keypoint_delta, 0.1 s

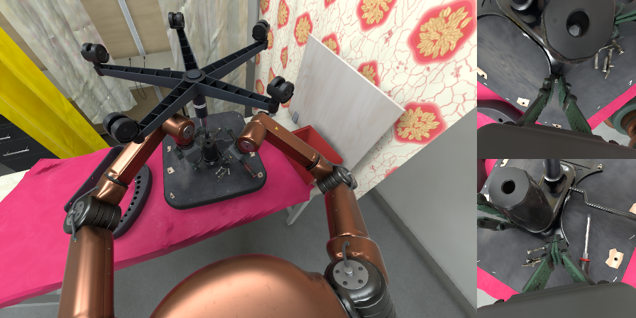R -58 706 488, -38 88 28, 59 0 81, 0. L -187 703 450, 0 100 8, 64 6 -77, 11. Camera 797, 0 82 57, 100 0 0

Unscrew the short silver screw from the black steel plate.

R499505500500501497505501504 L499500501494500508506502489
